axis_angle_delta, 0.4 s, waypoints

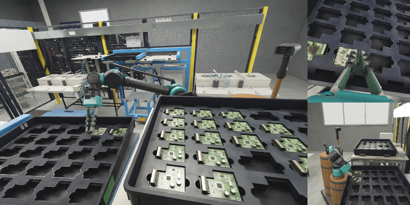R 1042 -235 1180, 39 49 -78, 77 -63 -1, 10. Camera 1073 429 1583, -48 -76 -44, -83 56 -6

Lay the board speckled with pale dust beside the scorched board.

position: 0.1 0.0 0.0; gripper: 2.0
